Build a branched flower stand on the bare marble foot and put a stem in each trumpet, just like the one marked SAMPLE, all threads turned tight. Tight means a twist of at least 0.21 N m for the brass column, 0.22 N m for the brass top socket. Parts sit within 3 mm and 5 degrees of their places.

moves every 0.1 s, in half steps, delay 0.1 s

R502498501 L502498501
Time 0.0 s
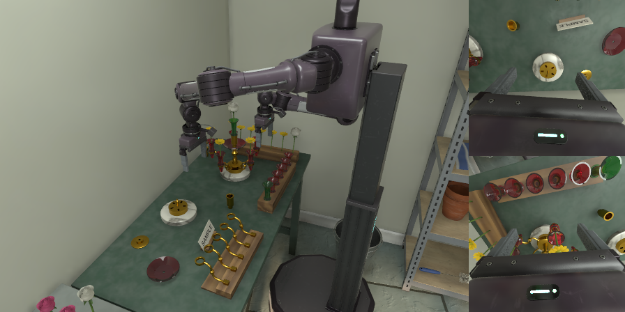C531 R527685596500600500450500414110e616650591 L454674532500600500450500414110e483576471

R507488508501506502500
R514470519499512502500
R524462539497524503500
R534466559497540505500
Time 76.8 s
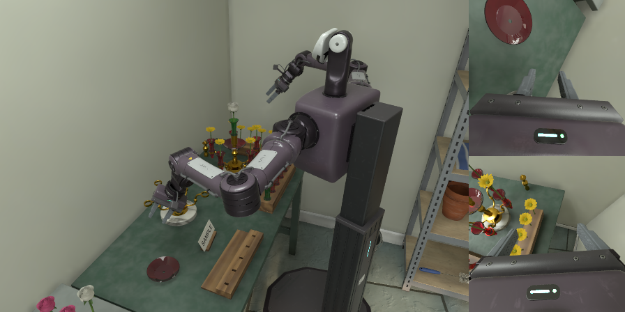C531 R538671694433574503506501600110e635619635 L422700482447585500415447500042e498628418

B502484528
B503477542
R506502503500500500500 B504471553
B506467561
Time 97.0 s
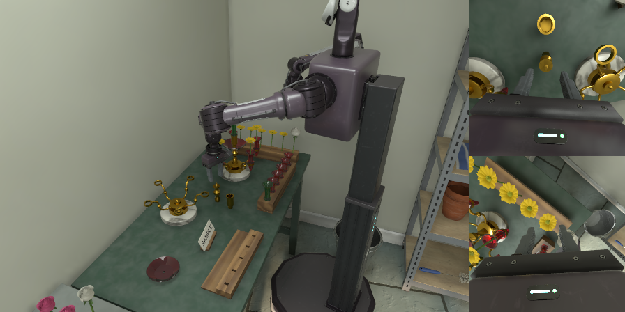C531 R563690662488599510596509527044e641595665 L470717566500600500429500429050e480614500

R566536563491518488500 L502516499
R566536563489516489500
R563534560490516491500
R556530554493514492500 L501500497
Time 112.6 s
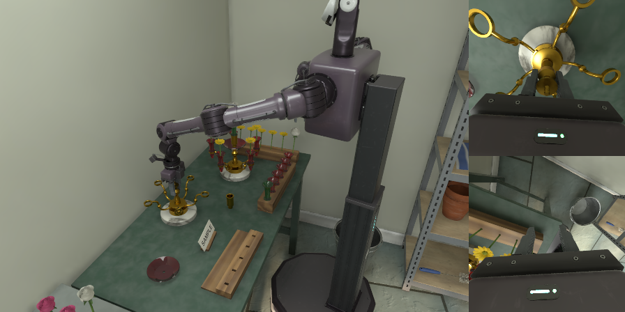C531 R584702682500600500600500508044e648599662 L429717543500600500559500581032e480614500

L501498497500608500500e497478516
L501498497500608500500
L501498497500608500500
L502498499500608500500
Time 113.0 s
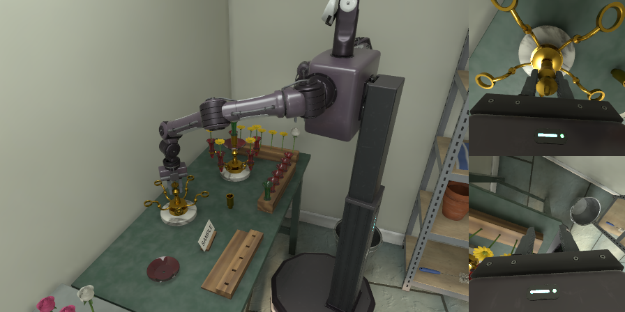C531 R584702682500600500600500508044e648599662 L429717542500600500599500510032e479609501

L502498499500608500500
L502498499500600500500
L501498497500562500500
hold
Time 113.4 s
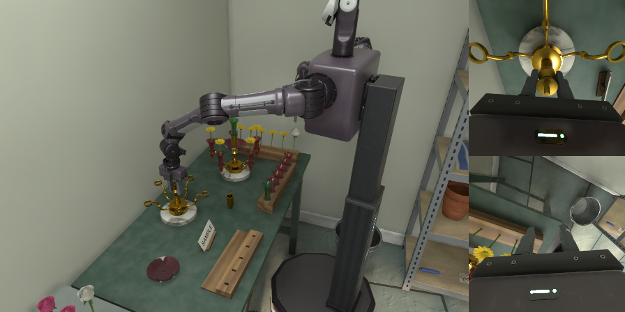C531 R584702682500600500600500508044e648599662 L428717542500600500584500445032e479605503

hold
L501498497500500500500
hold
L502498499500500500512
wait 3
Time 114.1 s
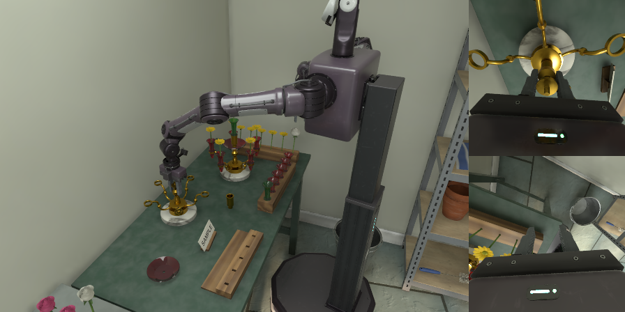C531 R584702682500600500600500508044e648599662 L428717542500600500583500444033e479605504

hold
hold
L502500495500492500500
L502500495500454500500
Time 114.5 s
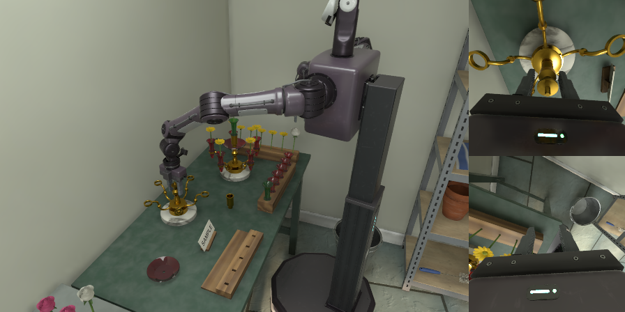C531 R584702683500600500600500508044e648599662 L428717543500600500583500444044e479605504

L501498497500412500500
L501498497500396500500
L503500497500392500500
L503500497501392502500
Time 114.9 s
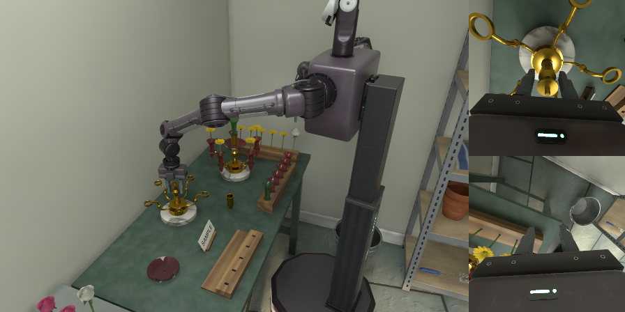C531 R584702682500600500600500508044e648599662 L428716543500600500600500496044e479608502

L503498497501392502500
L501498497500392500500
L501500497500394500500
L504500499500394500500
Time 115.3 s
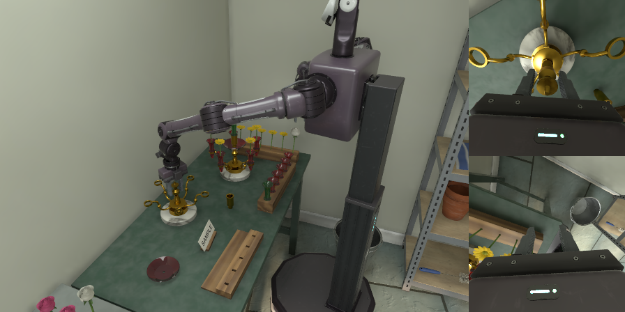C531 R584702682500600500600500508044e648599662 L428716542500600500569500572044e480613500

L503498497500392500500
L502498499500392500500
L502498499500392500500
L503500497500392500500
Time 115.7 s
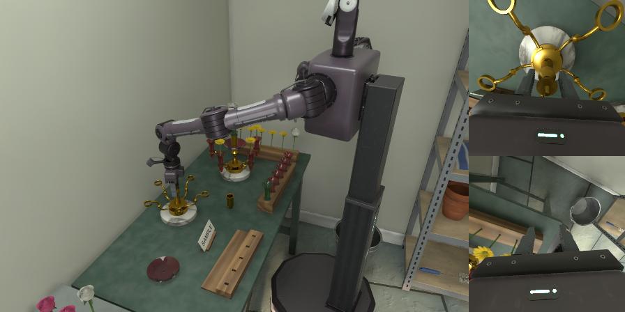C531 R584702682500600500600500508044e648599662 L428717543500600500483500599044e481618499

L503500497500392500500e503510507
L501498497500392500500
R501498497 L502498499501392502500
L504500499500392500500
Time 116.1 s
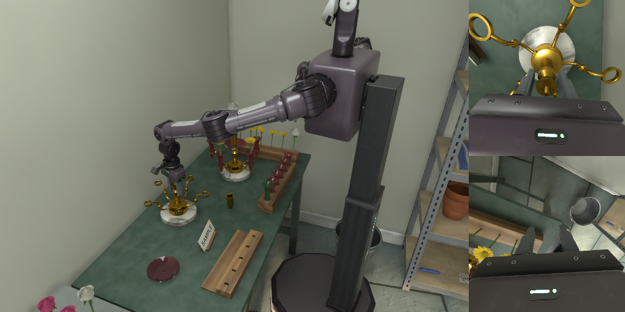C531 R584702682500600500600500508044e648599662 L428716543500600500422500562044e481620499

L503498497500392500500
L503498497500392500500
L503500497500392500500
L502498499500392500500
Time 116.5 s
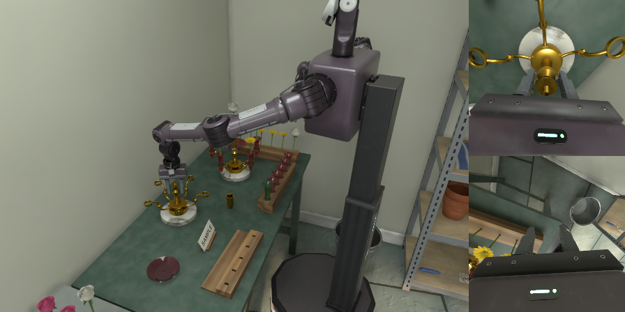C531 R584702682500600500600500508044e648599662 L428717542500600500401500483044e482624498

L501498497500392500500
L503498497500392500500
L503500497500392500500
L502498499501392502500
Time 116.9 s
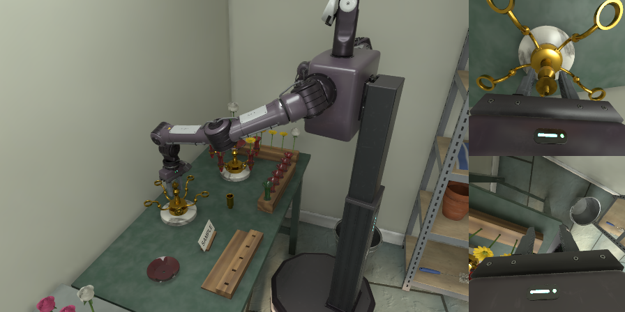C531 R584702682500600500600500508044e648599662 L428717543500600500455500411044e484628498

L504498499500400500500
L503498497500440500500
L502500499500480500500
L501498497
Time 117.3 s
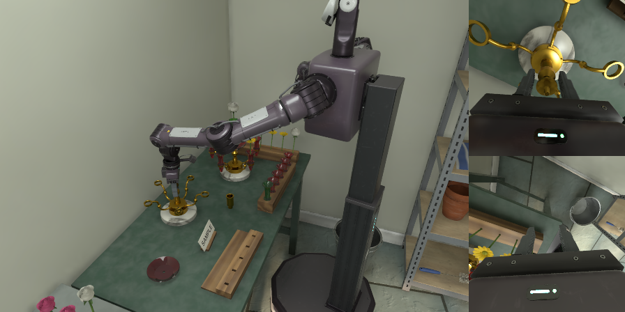C531 R584702682500600500600500508044e648599662 L429717543500600500511500401044e485629499

L501498497500500500484
hold
hold
hold
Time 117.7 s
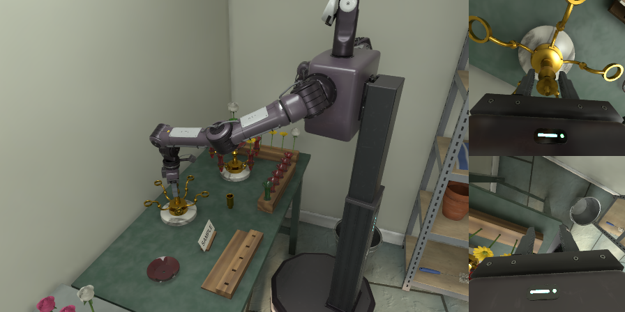C531 R584702682500600500600500508044e648599662 L428717543500600499512499401044e485629499

hold
hold
hold
hold
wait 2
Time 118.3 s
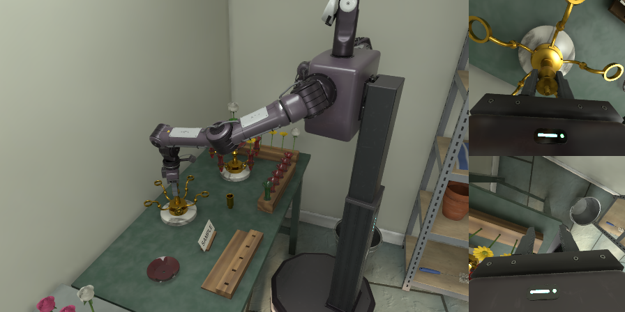C531 R584702682500600500600500508044e648599662 L428717543500600500512500401032e485629499

L504498499500508500500
L504498499500546500500
L504498499500588500500
L503498497500606500500e492480507
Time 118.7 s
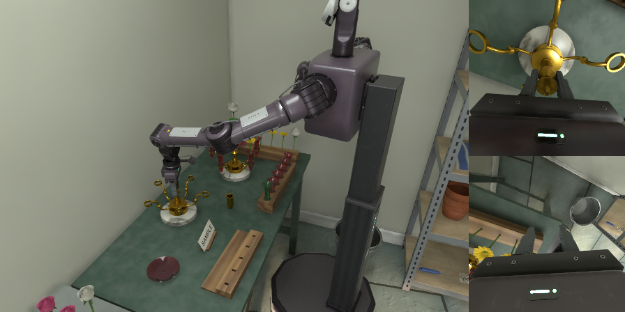C531 R584702682500600500600500508044e648599662 L428717543500600500477500403032e484628499

L503498497500608500500
L503498497500608500500
L503498497500608500500
L503498497500608500500
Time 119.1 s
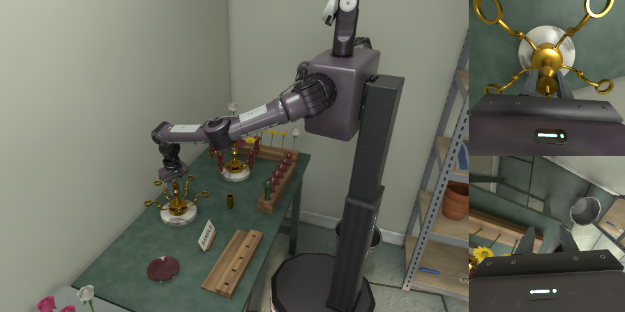C531 R584702682500600500600500508044e648599662 L428717543500600500412500452032e483625498

L503498497500608500500
L501498497500608500500
L501498497500606500500
L501498497500608500500
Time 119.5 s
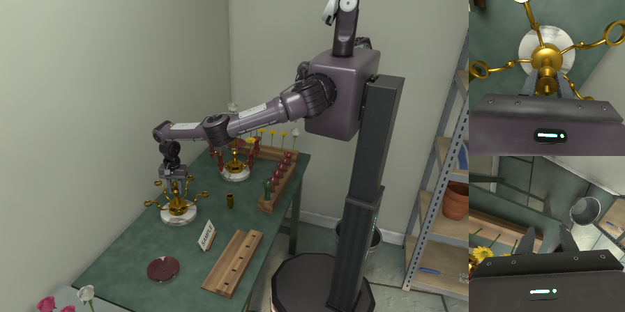C531 R584702682500600500600500508044e648599662 L429717543500600500405500532032e482622498

L501498497500608500500
L501498497500608500500
L501498497500608500500
L501498497500608500500e493478515
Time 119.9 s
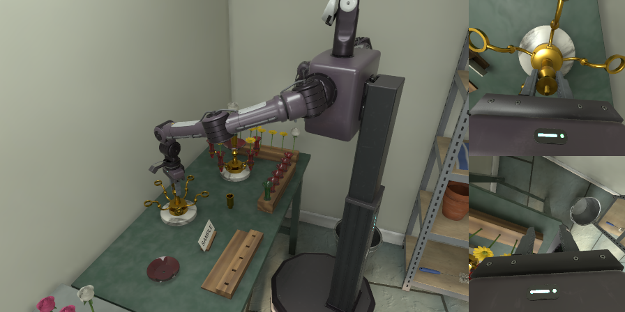C531 R584702682500600500600500508044e648599662 L429717543500600500460500592032e481619499

L501498497500608500500
L501498497500608500500
L499498498500608500500
L499498498500608500500
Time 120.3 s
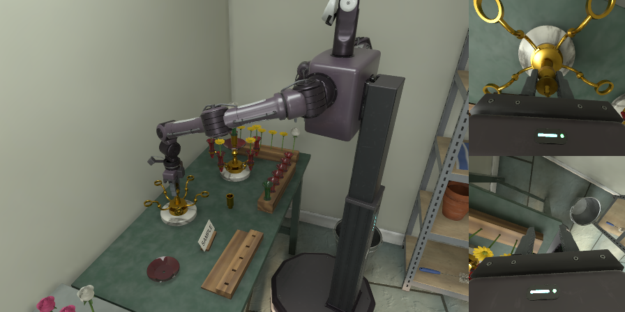C531 R584702682500600500600500508044e647599663 L429717542500600500541500591032e480614500

L499498498500608500500
L499498498500608500500
L499498498500608500500
L500498500500608500500
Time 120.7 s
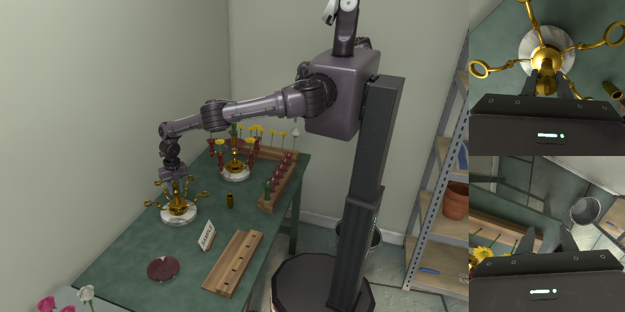C531 R584702682500600500600500508044e647599663 L429717542500600500595500531032e479610501

L502498499500608500500
L502498499500608500500
L502498499500602500500
L502498499500562500500
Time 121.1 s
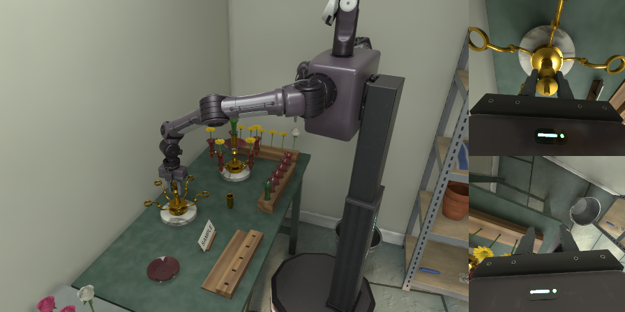C531 R584702682500600500600500508044e647599663 L428717542500600500592500460032e479607503

L502498499500520500500
hold
hold
L502498499500500500512
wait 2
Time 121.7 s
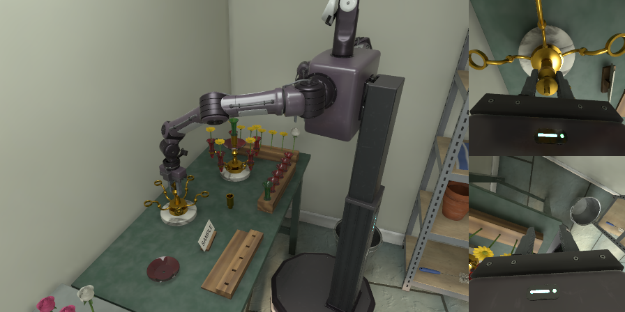C531 R584702682500600500600500508044e648599662 L428717542500600500583500444032e479605504

hold
hold
hold
L502498495500474500500
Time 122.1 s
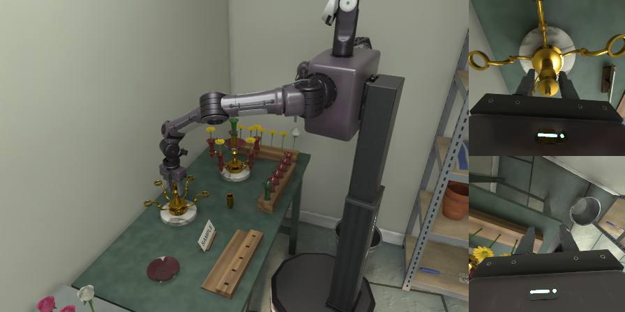C531 R584702682500600500600500508044e648599662 L428717543500600500583500444044e479605504

L502498495500430500500
L501500497500402500500
L501500497500392500500
L503500497500392500500
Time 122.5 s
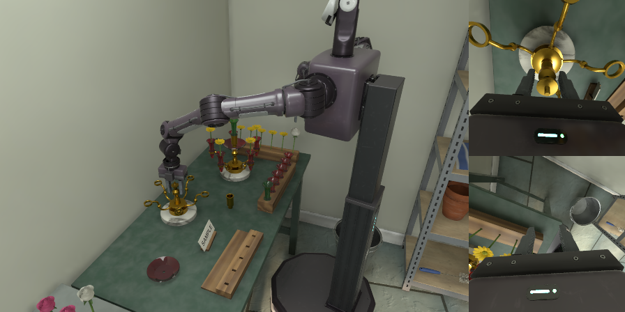C531 R584702682500600500600500508044e648599662 L428717543500600500600500496044e479609502

L503498497500392500500
L501498497499392503500
L501498497499392503500
L503500497500392500500
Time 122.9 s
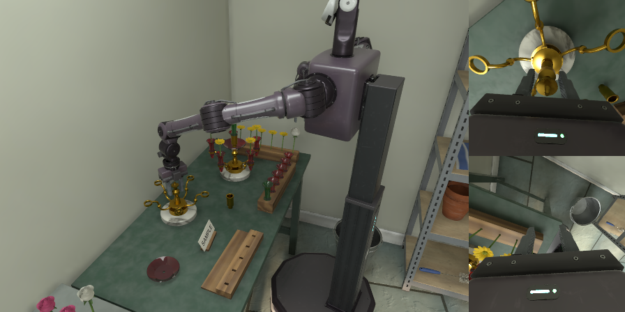C531 R584702682500600500600500508044e648599662 L428717543500600500577500564044e480613500

L503500497502392499500
L502498499500392500500
L501498497500392500500
L504500499500392500500
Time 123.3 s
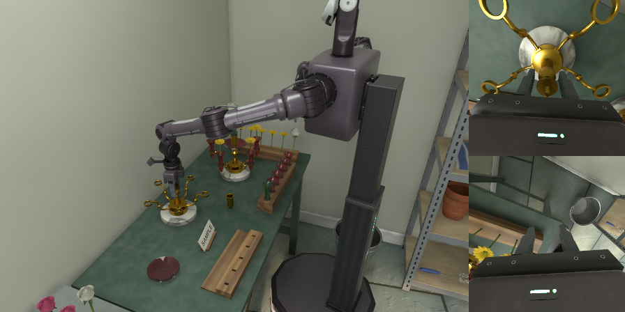C531 R584702682500600500600500508044e648599662 L428717543500600500493500600044e481618499

L503500497500392500500
L504498499501392502500e501510504
L503498497501394502500
L502496499500392500500
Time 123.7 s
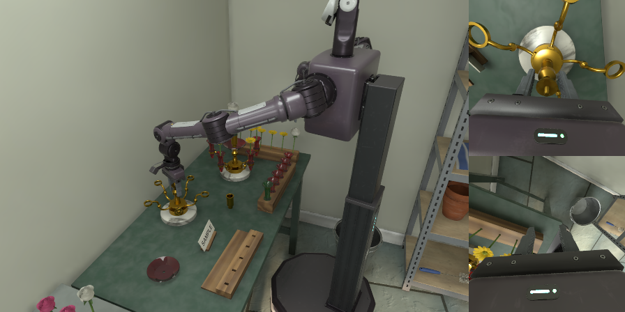C531 R584702682500600500600500508044e648599662 L429717542500600500428500570044e481620498

L503500497500392500500
L502500499500392500500
L501498497500392500500
L504498499500394500500
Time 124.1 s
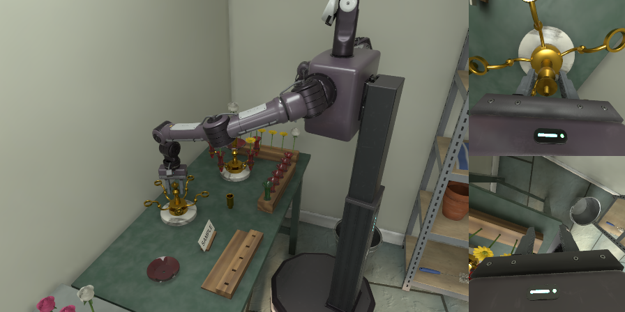C531 R584702682500600500600500508044e648599662 L428717543500600500401500483044e483624499

L503500497500392500500
L501498497500392500500
L503498497500392500500
L504498499501392502500
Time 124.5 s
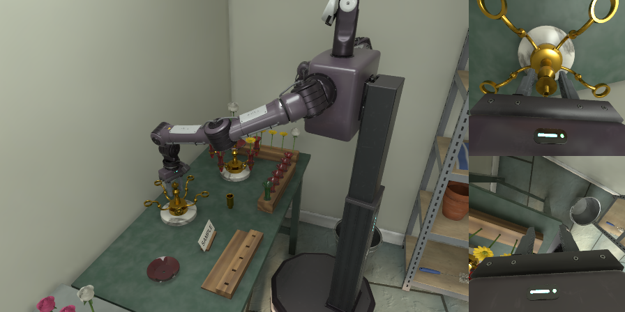C531 R584702682500600500600500508044e648599662 L428717543500600499446500416044e484627499

L504500499501392502500
L501498497500418500500
L503498497500462500500
hold
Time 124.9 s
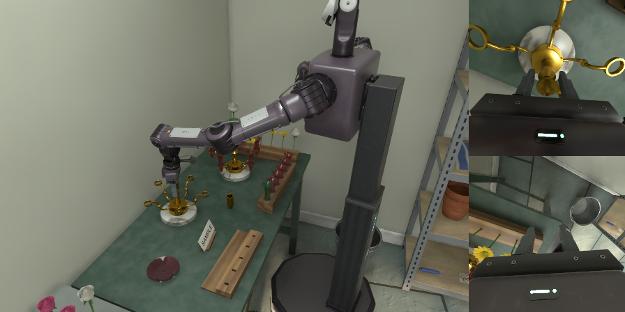C531 R584702682500600500600500508044e648599662 L428717543500600499511499401044e485630499

hold
L501500497502500499484
hold
L502498499
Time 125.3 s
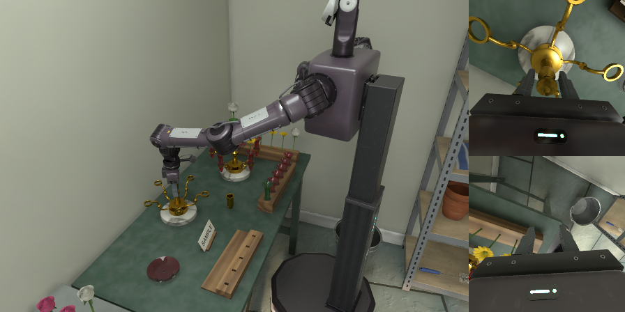C531 R584702682500600500600500508044e648599662 L428717542500600500513500401044e485630499

hold
hold
hold
L503498497500526500500
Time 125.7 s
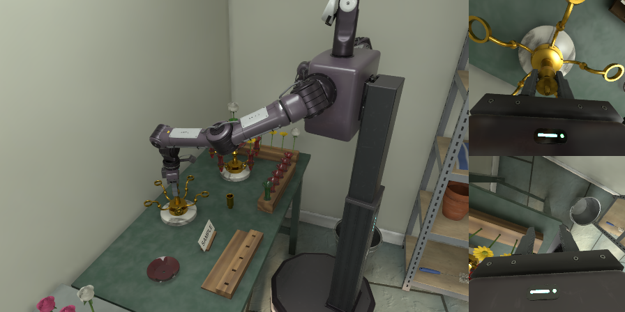C531 R584702682500600500600500508044e648599662 L428717543500600500512500401032e485630499

L503498497500570500500
L503498497500598500500e492482507
L503498497500606500500
L503498497500608500500
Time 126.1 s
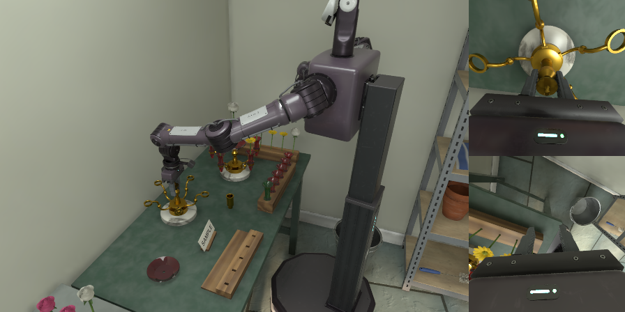C531 R584702682500600500600500508044e648599662 L428717543500600500458500409032e484628499

L503498497500608500500
L503498497500608500500
L503498497500608500500
L503498497500608500500
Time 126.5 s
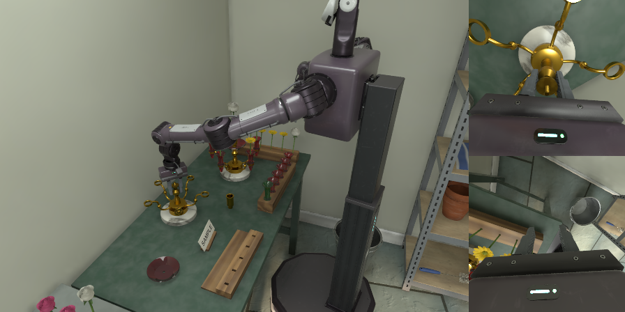C531 R584702682500600500600500508044e648599662 L428717543500600500404500470032e483625498

L501498497500608500500
L501498497500610500500
L501498497500608500500
L501498497500606500500e494480513
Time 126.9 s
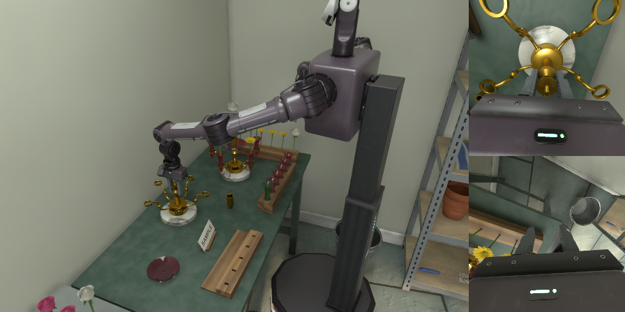C531 R584702682500600500600500508044e648599662 L429717543500600500420500560032e482621499

L501498497500608500500
L501498497500608500500
L501498497500608500500
L501498497500608500500
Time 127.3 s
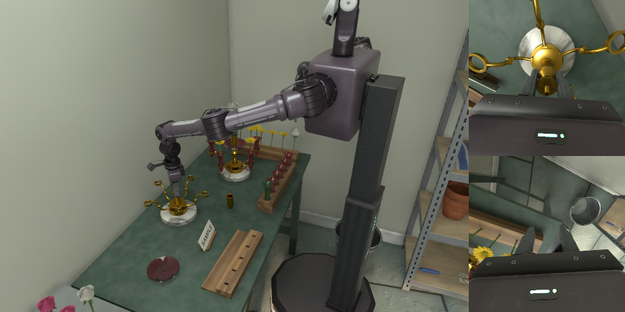C531 R584702682500600500600500508044e647599663 L429717543500600500490500600032e481617499

L499498498500608500500
L499498498500608500500
L499498498500608500500
L499498498500608500500
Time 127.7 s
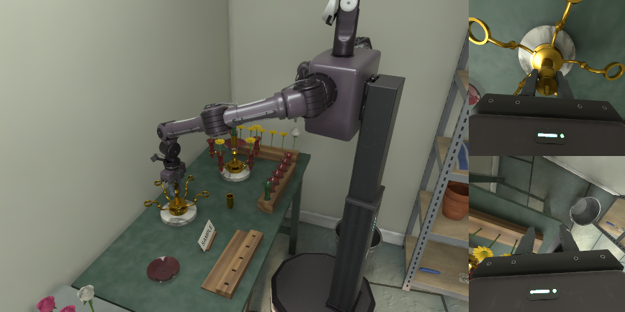C531 R584702682500600500600500508044e647599663 L429717542500600500567500574032e480614500

L499498498500608500500
L500498500500608500500
L500498500500608500500
L502498499500608500500e497476520
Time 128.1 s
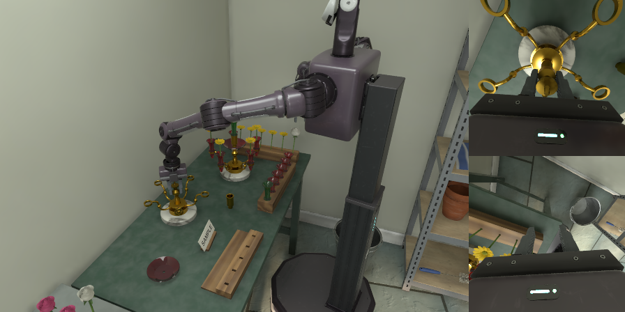C531 R584702682500600500600500508044e647599663 L429717542500600500600500500032e479609502

L502498499500608500500
L502498499500584500500
L502498499500540500500
hold
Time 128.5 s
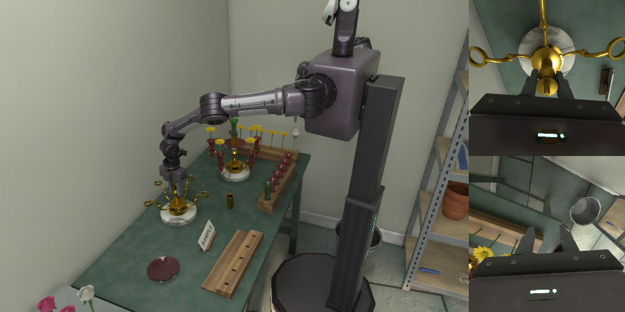C531 R584702682500600500600500508044e648599662 L428717542500600500583500444032e479605504

hold
L502498499500500500512
hold
hold
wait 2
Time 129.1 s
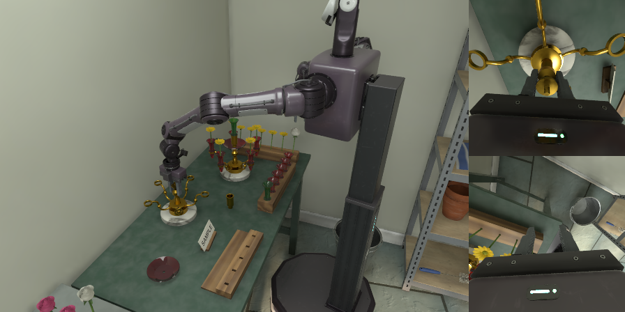C531 R584702682500600500600500508044e648599662 L428717542500600500583500444033e479605504

hold
L503498497498492501500
L502498495498456501500
L503500497500416500500
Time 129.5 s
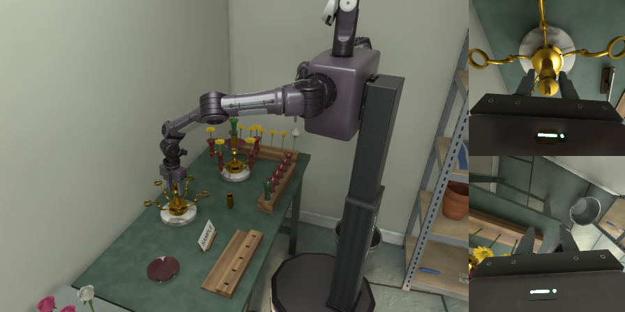C531 R584702682500600500600500508044e648599662 L428717543500600500586500450044e479605504

L501500497501400502500
L500500496501398502500
L502498495502398499500
L503498497502398499500
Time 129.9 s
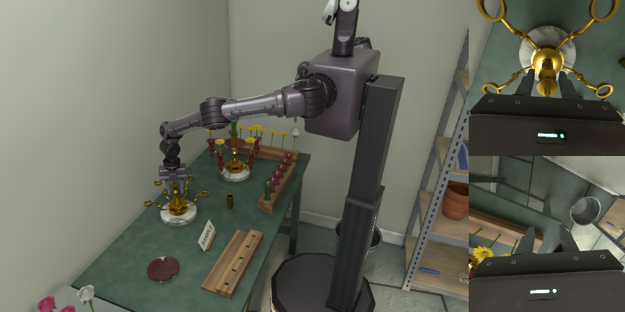C531 R584702682500600500600500508044e648599662 L428717543500600500595500533044e479611501

L501498497500398500500
L503500497500398500500
L504500499500398500500
L501498497500398500500
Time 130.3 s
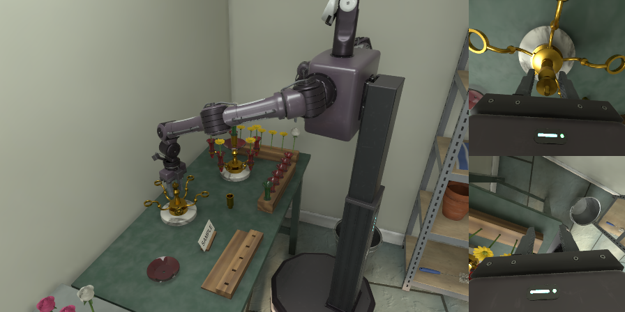C531 R584702682500600500600500508044e648599662 L428717542500600500543500590044e480615500

L502498499500398500500
L503500497500398500500
L504500499500398500500
L503498497500398500500
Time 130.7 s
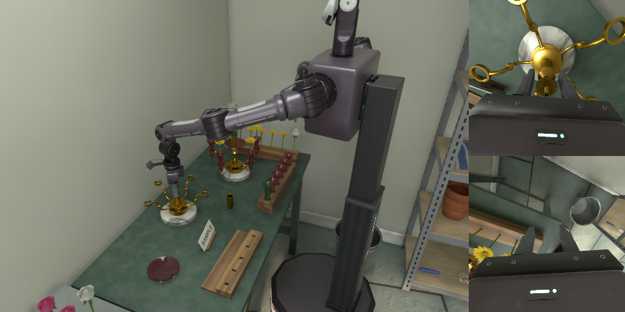C531 R584702682500600500600500508044e648599662 L428717542500600500466500594044e481619499

L502498499500398500500
L503498497500398500500
L502498499500398500500
L503500497500398500500
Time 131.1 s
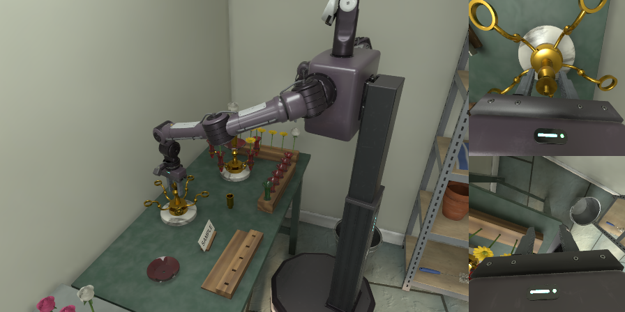C531 R584702682500600500600500508044e648599662 L428717543500600500409500542044e482622499

L504500499500398500500
L501498497500398500500
L501498497500398500500e502506510
L503498497500398500500
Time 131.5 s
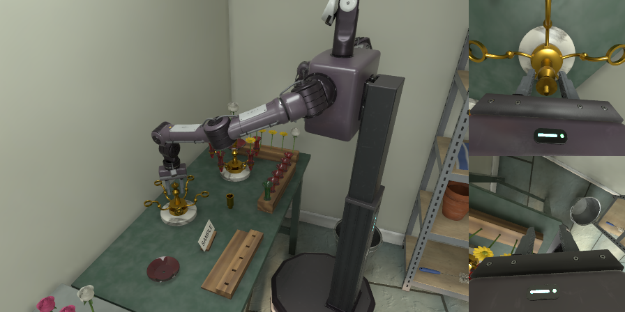C531 R584702682500600500600500508044e648599662 L428717543500600500406500465044e483625499

L501498497500398500500
L503500497500396500500
L504500499500396500500
L504498499500398500500
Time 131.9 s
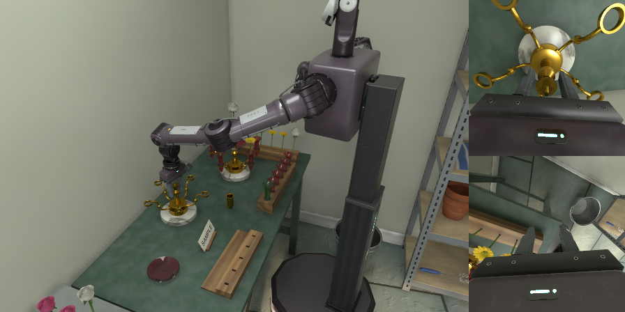C531 R584702682500600500600500508044e648599662 L428717543500600500460500408044e484628499

L504498499500400500500
L501498497500406500500
L503498497500440500500
L503498497
